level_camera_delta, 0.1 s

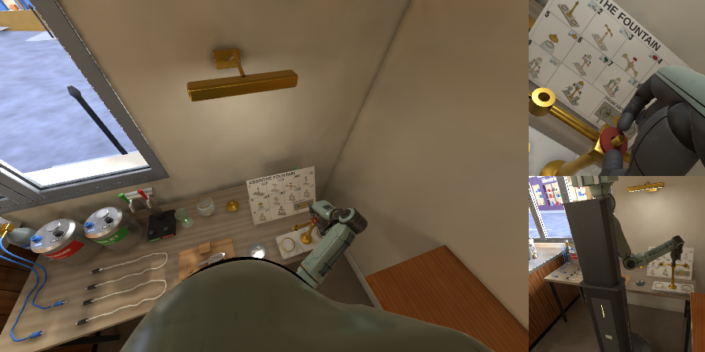R 247 794 385, -1 100 0, -30 -1 95, 16, tips 22 31 129, 23 79 131, 8 54 76, -14 52 68. Base. Head -18 50. Camera 1042, 0 77 64, 100 0 0

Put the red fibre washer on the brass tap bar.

R500501500500500500499t500500500i500500500m500500500r500500500 B500500500 E500500
